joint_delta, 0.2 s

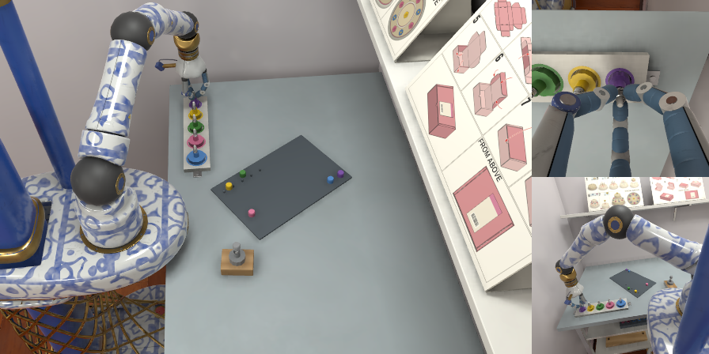R joints -72 52 -3 74 3 54 8, 255 536 59, 0 0 -100, 50 87 0, 7, tips 0 -12 146, 11 6 146, -9 5 146. Torso joints 554. Base. Camera 337 -819 1220, 7 65 -76, 99 -10 0

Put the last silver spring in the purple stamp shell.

R500500500499500501500498t500499500i501500500m500501500 B500500500
